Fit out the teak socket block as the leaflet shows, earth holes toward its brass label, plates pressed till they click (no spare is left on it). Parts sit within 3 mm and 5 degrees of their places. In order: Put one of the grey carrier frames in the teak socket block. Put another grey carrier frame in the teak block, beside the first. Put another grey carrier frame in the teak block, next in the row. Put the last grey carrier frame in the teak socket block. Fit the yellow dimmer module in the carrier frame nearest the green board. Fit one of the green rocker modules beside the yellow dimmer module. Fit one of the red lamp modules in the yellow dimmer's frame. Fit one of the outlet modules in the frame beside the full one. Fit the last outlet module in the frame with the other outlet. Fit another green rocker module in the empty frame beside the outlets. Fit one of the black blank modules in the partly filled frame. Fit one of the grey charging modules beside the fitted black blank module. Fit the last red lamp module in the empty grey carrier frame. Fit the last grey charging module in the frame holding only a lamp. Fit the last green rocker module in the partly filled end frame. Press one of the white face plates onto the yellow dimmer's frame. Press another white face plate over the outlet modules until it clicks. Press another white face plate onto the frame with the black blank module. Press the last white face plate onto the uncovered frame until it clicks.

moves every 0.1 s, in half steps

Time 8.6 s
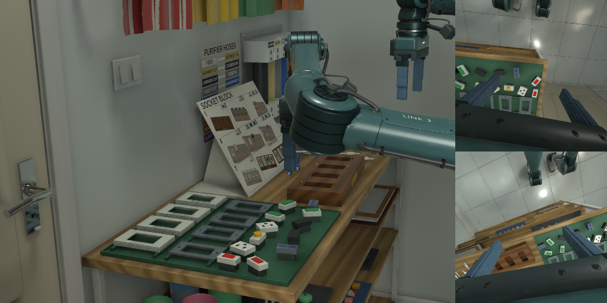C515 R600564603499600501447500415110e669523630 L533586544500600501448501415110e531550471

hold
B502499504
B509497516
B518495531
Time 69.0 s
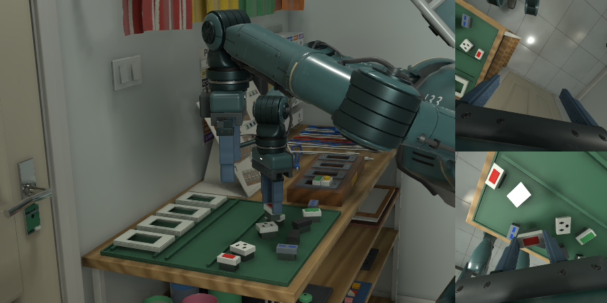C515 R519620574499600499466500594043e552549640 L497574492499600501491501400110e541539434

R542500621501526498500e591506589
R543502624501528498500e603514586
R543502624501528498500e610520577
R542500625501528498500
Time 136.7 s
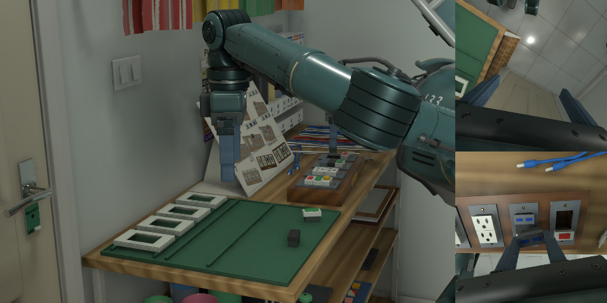C515 R577621712500600498522501598043e635576664 L497574492499600501491501400110e541539434

R533500604504530498500e460480513
R526506582503524500500
R516524552503514500500
R508540523
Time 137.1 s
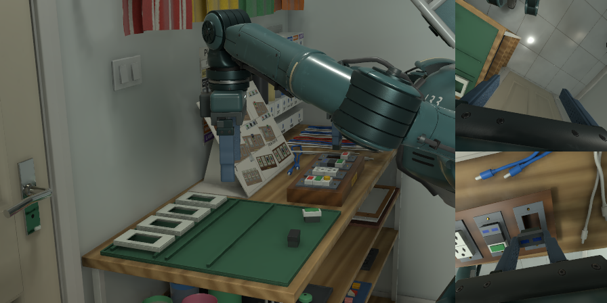C515 R582623726500600499536501593043e627572667 L497573492499600501491501400110e541539434

R501536508503502500500
R500524503
hold
hold
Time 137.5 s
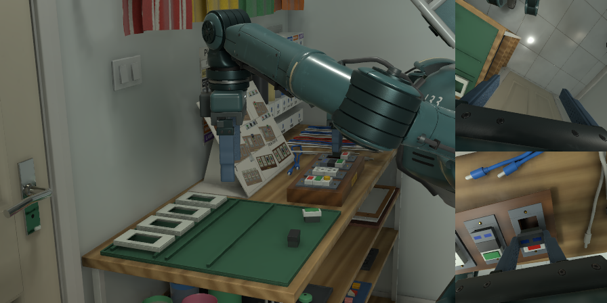C515 R582629727500600500537500593043e627572667 L497573492499600501491501400110e541539434

hold
R500502500498498499500
R503506500
R504508498498498499500
R501508498
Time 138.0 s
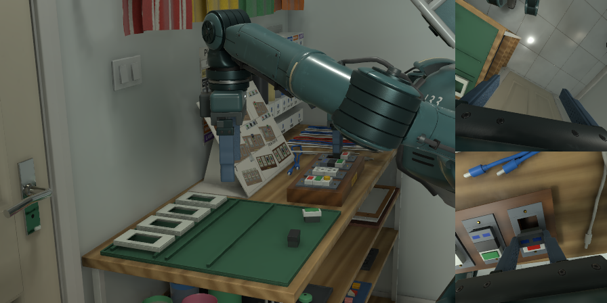C515 R583630727501600499536501593043e627572667 L497573492499600501491501400110e541539434

R500508500
R500510500
R501510498
R501510498
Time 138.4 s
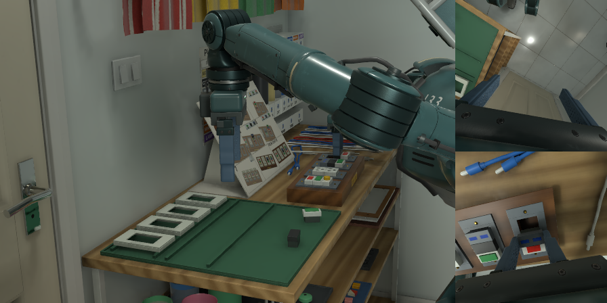C515 R583632726501600499535501594043e627572667 L497573492499600501491501400110e541539434

R500510500
R500510500
R502508501
hold
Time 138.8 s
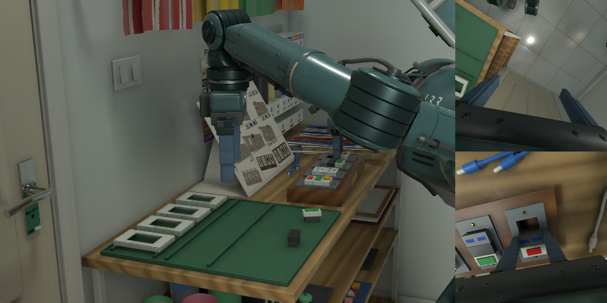C515 R583634726501600499535501594043e626572667 L497573492499600501491501400110e541539434

R500502500
hold
hold
R500502500500500500513
hold
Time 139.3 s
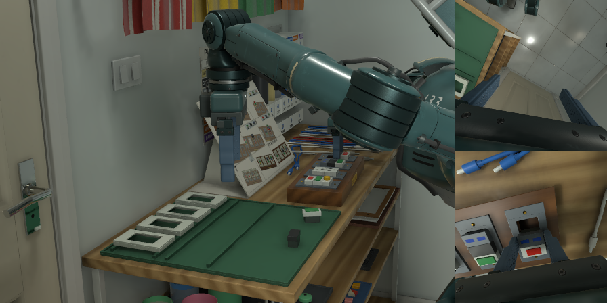C515 R583634726501600499535501594046e626572667 L497573492499600501491501400110e541539434

hold
hold
R500490500
R500476500
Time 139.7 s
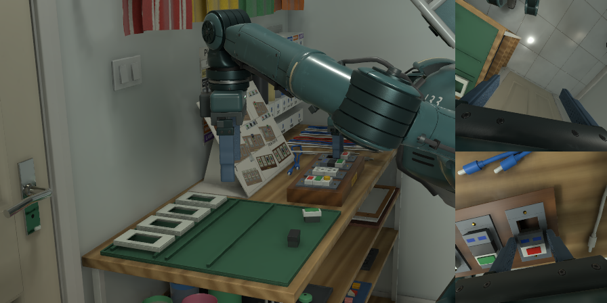C515 R583633726501600499535501594056e627572667 L497573492499600501491501400110e541539434

R496462489500504500500
R489450472499508502500e519512494
R481458441500518500500e532520491
R471480409500528500500e544526485
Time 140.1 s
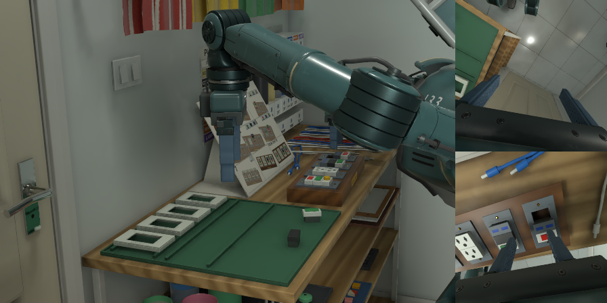C515 R579624717500600499545501589056e631575665 L497573492499600501491501400110e541539434

R465498387498534499500e543524482
R461502379498536499500e534520485
R462502377498538499500e523514489
R463502378497538500500e512508494
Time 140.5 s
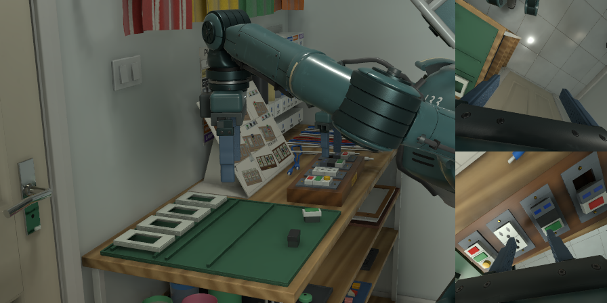C515 R571624692500600500567500574056e639579662 L497574492499600501491500400110e541539434

R462502377497536500500e501504498
R462502377497536500500e490502503
R461502379497538500500e480498507
R462502380498538499500e470488513
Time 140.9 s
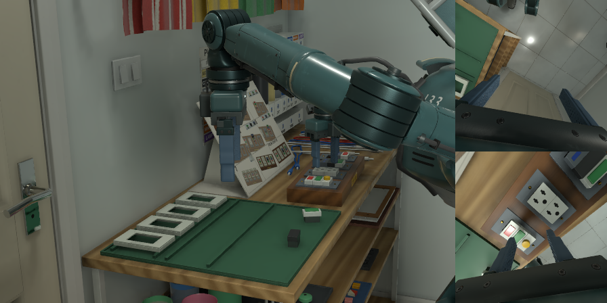C515 R563624669500600500583500555056e637579663 L497573492499600501491500400110e541539434

R462502380498536499500e457478518
R463502375496536499500e446472520
R463500378496536499500
R463502378498538499500
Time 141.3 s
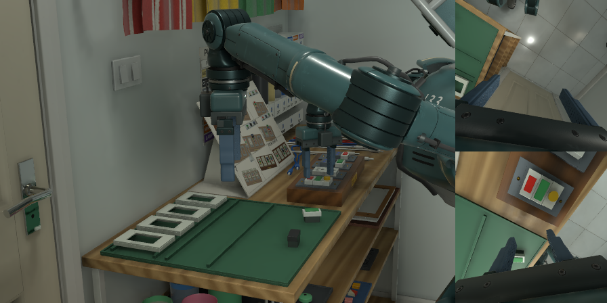C515 R554623640500600500596500527056e626573667 L497573492499600501491500400110e541539434

R466504385498536499500
R469506395498534499500
R476514418498526499500
R485528446498516499500
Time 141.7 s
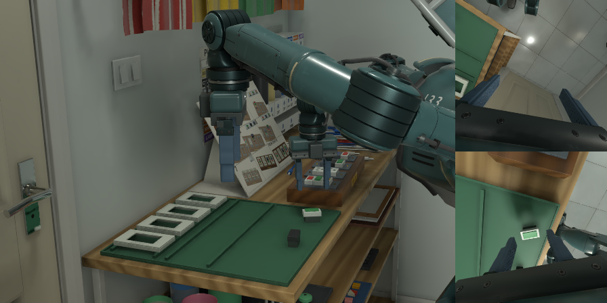C515 R547626620500600501600500506056e605562668 L497573492499600501491500400110e541539434

R491534471497508500500
R496528489
R500516497
hold
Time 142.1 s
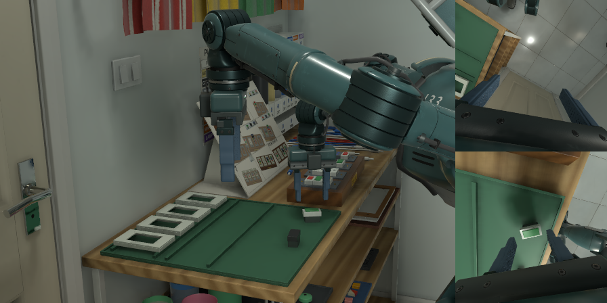C515 R546631617500600500600500503056e600561668 L497573492499600501491500400110e541539434

hold
hold
R500512500
R500526497
R500532497
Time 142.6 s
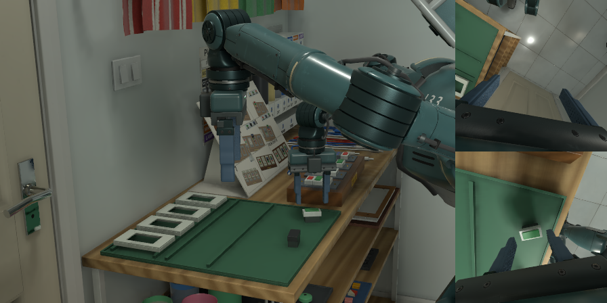C515 R546633617500600500600500503056e599562668 L497573492499600501491501400110e541539434

R498532499
R500526500e493512500
R500518500e497514500
hold
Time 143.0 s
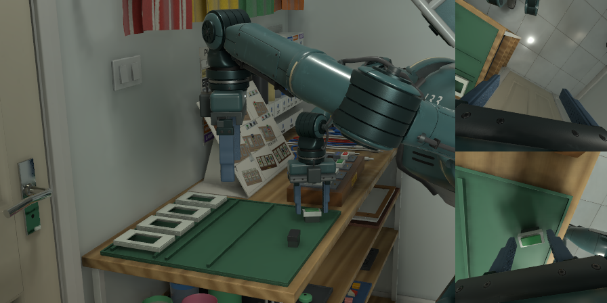C515 R546639617500600500600500504056e597564668 L497573492499600501491501400110e541539434

R500502500500500500500
hold
hold
R500500500500500500460
R500500500500500500460
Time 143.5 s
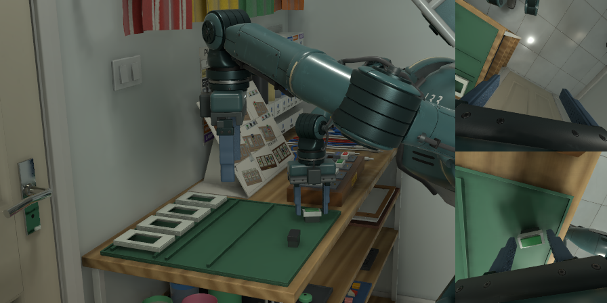C515 R546639617500600500600500504054e597564668 L497573492499600501491501400110e541539434

R500500500500500500460
R500500500500500500460
R500500500500500500490
R500500500500500500490
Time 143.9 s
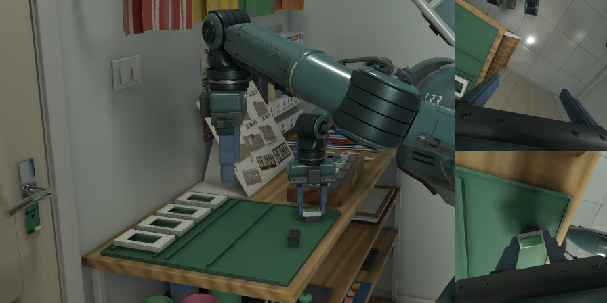C515 R546639617500600500600500504043e597564668 L497573492499600501491501400110e541539434

R500492500500500500490
R500476500
R500452500
R500426503
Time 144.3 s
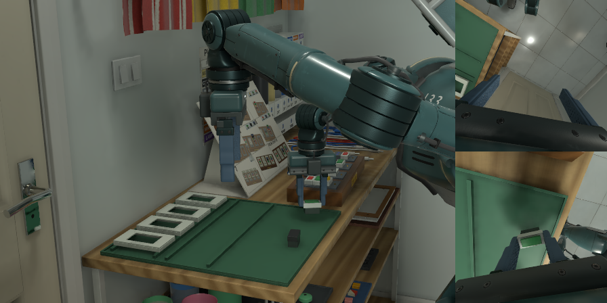C515 R546632617500600500600500503043e599563668 L497573492499600501491501400110e541539434

R505424524500492500500
R515442561500482500500
R523464594500472500500
R527486612500466500500
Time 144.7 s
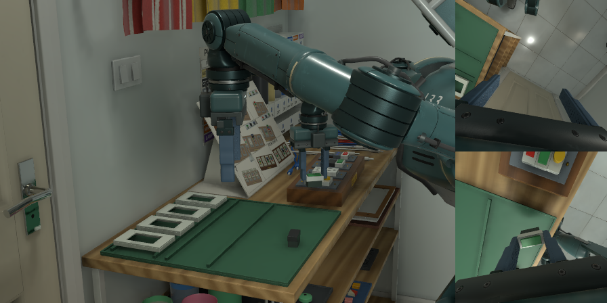C515 R549621629500600499599500516043e613565669 L497573492499600501491501400110e541539434

R529498619503464500500e586540489
R531502623503464500500e575540486
R529502621502464501500e559534484
R531500623502464501500
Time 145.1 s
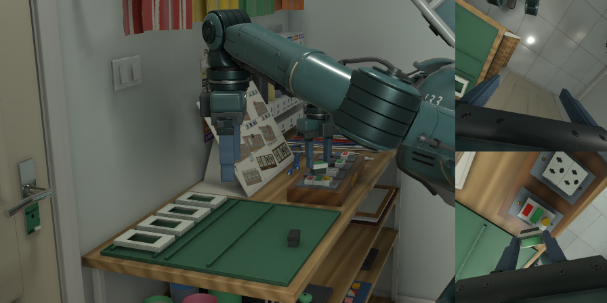C515 R557620658500600499589501545043e630573666 L497573492499600501491501400110e541539434

R531500623503464500500
R530502624503462500500
R530502624503464500500e514504495
R530500624503464500500e500502500
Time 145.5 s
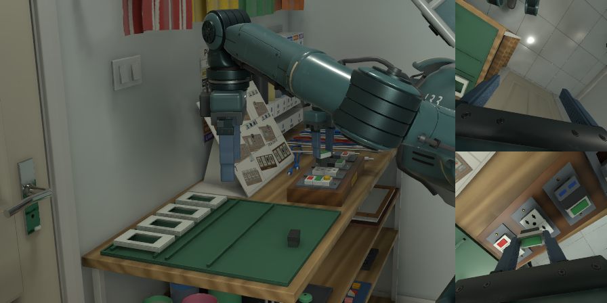C515 R565620685500600499574501568043e636575664 L497573492499600501491501400110e541539434

R530500624503464500500e489496504
R530500624503464500500e480490507
R530500624503464500500e470484510
R528500623503464500500e459480512
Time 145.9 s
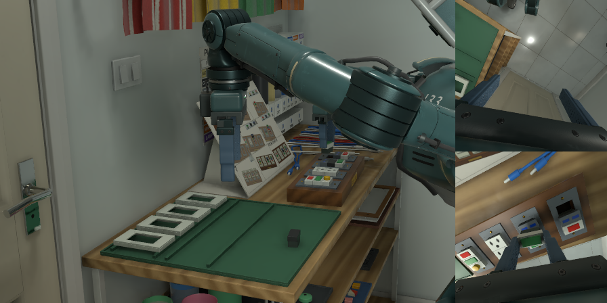C515 R571620708500600498556501583043e632573665 L497573492499600501491501400110e541539434

R527502612503466500500
R523504594504470501500
R516516566506480499500
R506534532
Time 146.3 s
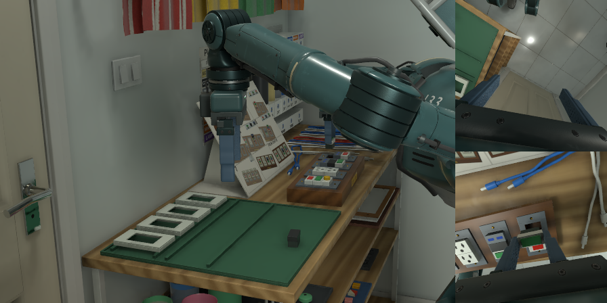C515 R577623728500600500536500593043e622569668 L497573492499600501491501400110e541539434

R500538513501498498500
R499530504
R499516502
R500506500
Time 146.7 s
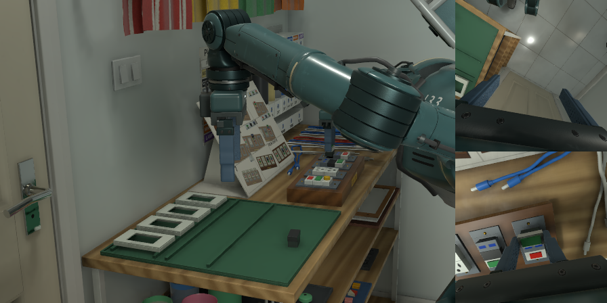C515 R577629729501600500536500593043e620568668 L497573492499600501491501400110e541539434

hold
hold
R501502498
R502504497502500501500
R502506497
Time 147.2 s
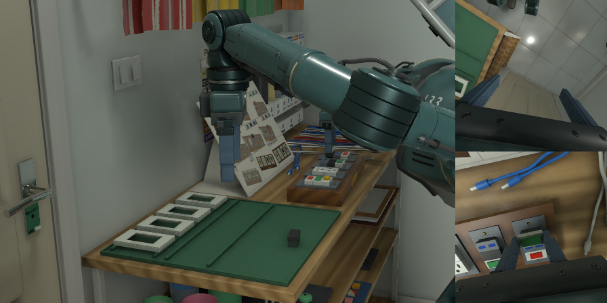C515 R577629729500600500536500593043e621569668 L497573492499600501491501400110e541539434

R503508500
R502510501
R500510500
R500510500
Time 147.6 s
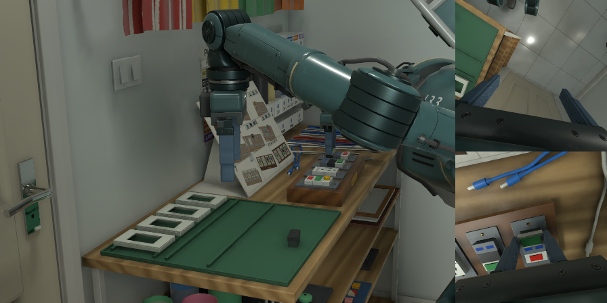C515 R577631729500600500536500593043e621569668 L497573492499600501491501400110e541539434

R501510498
R501510498
R500510500
R500508500
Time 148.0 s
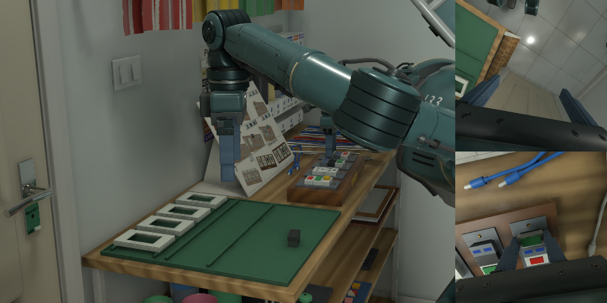C515 R577633728500600500536500593043e621569668 L497573492499600501491501400110e541539434

hold
hold
R500502500500502500540
R500502500500500500540
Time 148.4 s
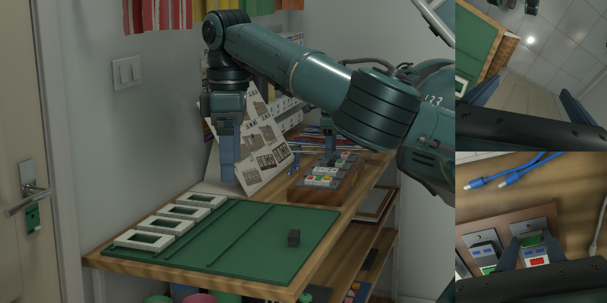C515 R577634728500600500537500593048e621569668 L497573492499600501491501400110e541539434

R500500500500500500536
hold
hold
hold
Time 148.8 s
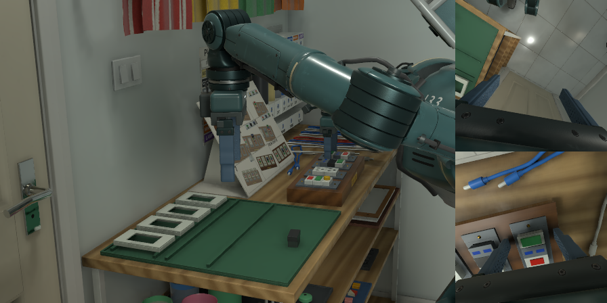C515 R577634728500600500537500593084e621569668 L497573492499600501491501400110e541539434

hold
hold
R500490500
R500474500
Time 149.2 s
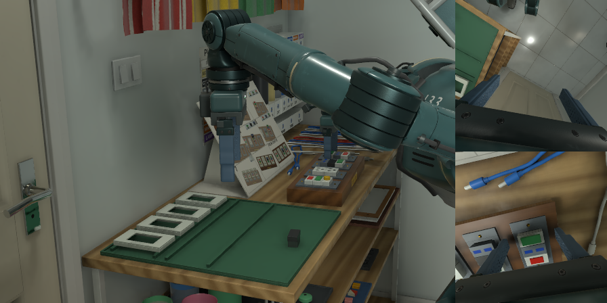C515 R577632728500600500537500593084e621569668 L497573492499600501491501400110e541539434

R488460489
R469454467500500503500
R447462441501500506500
R428482419502500507500e519512494
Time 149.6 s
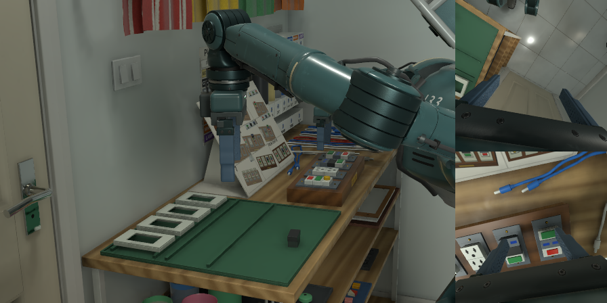C515 R569624719497600502537500593084e625569667 L497573492499600501491501400110e541539434

R416498405502500507500e507512498
R411502399501502508500
R411502399501502508500
R412502400502500507500
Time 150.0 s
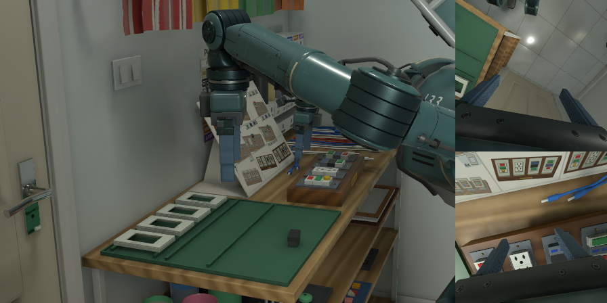C515 R549624698492600505538499593084e624570667 L497573492499600501491500400110e541539434

R412502400501500506500
R412500400500500507500
R412500400501500508500
R414500401501502508500
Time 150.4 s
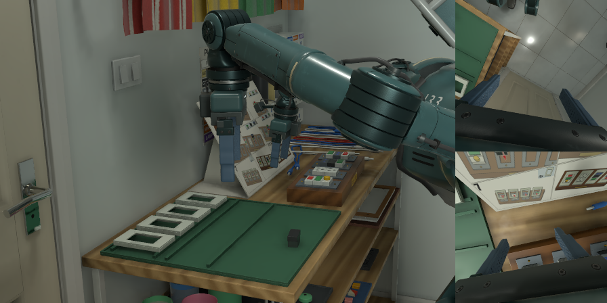C515 R532624679487599507538499593084e614566669 L497573492499600501491500400110e541539434

R412502400501502508500
R413502403501500508500e420472490
R413500403501500508500
R414498404504500508500
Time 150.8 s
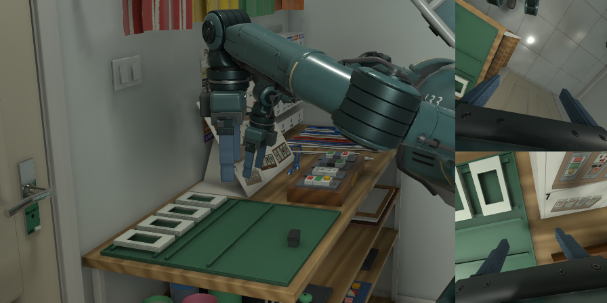C515 R510624655481598509539499592084e595560667 L497573492499600501491500400110e541539434

R414500404502500507500
R413500403501500508500
R413500403501502508500
R414500404504502508500e401486442
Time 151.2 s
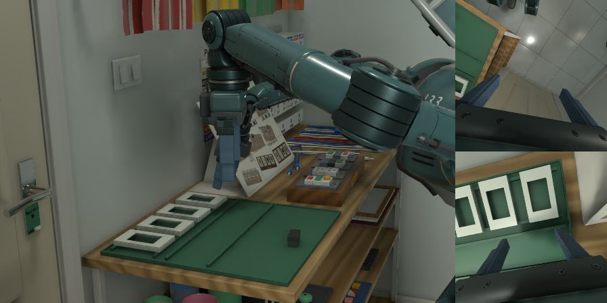C515 R490624634476596511540499592084e574557659 L497573492499600500491500400110e541539434

R413500403504500508500e407484434
R411498405503500510500
R413500403501500508500
R411500402501500508500
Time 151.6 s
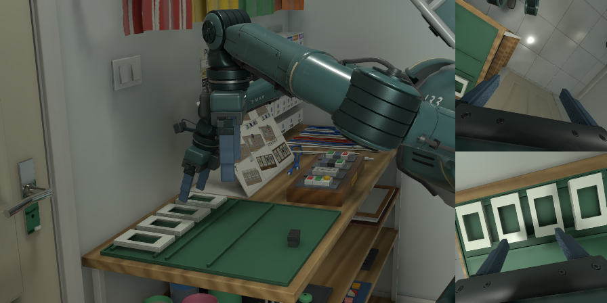C515 R473624615471595513540500592084e553556642 L497573492499600501491500400110e541539434

R411498405503500510500
R411498405504500508500
R418502412504500508500
R430510423504500508500
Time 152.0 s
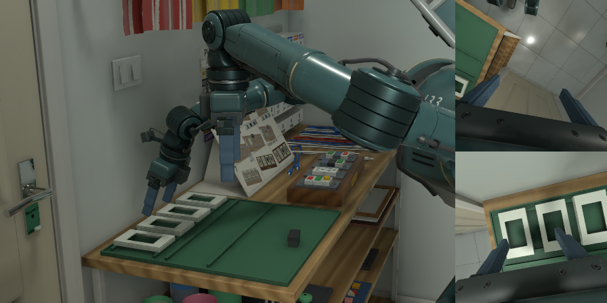C515 R452624592465593516540500591084e538560619 L497573492499600501491500400110e541539434

R448522446502500507500
R470536470501500506500
R484538488
R494530498
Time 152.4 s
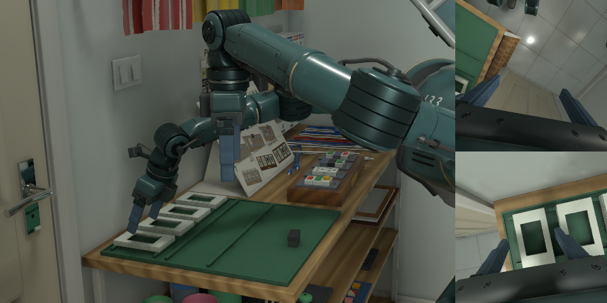C515 R446631585463592516541500591084e534567605 L497573492499600501491500400110e541539434

R497518500
R500508503
hold
hold
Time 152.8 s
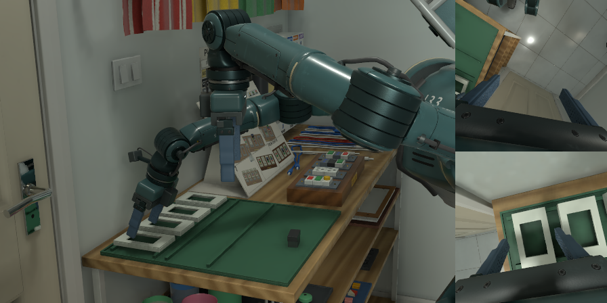C515 R446633585463591516541500591084e534568605 L497573492499600501491501400110e541539434

hold
R502510501
R503520502501502498500
R502528504
R500528500
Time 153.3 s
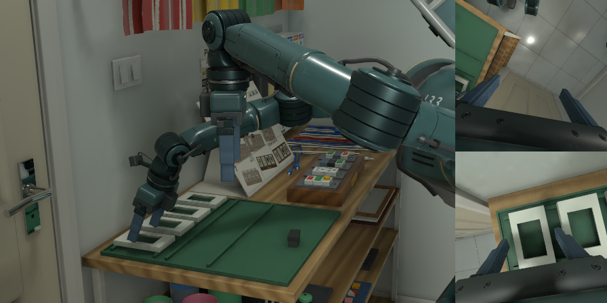C515 R446636586464592517541500591084e534570604 L497573492499600501491501400110e541539434

R500524500
R500514500
hold
hold
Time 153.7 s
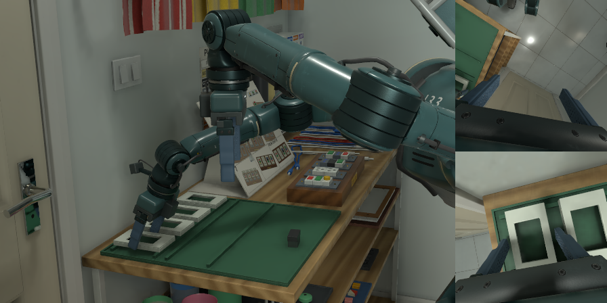C515 R446640586464592517541499591084e534572603 L497573492499600501491501400110e541539434

hold
R500500500500500500460
R500500500500500500460
R500500500500500500460
R500500500500500500460
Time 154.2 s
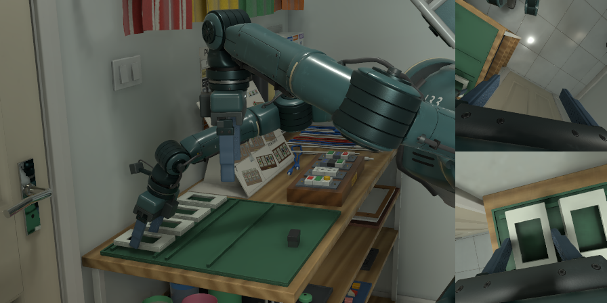C515 R446640586464592517541499591071e534572603 L497573492499600501491501400110e541539434

R500500500500500500490
R500500500500500500490
R500492500500500500490
R500478500
R502454501
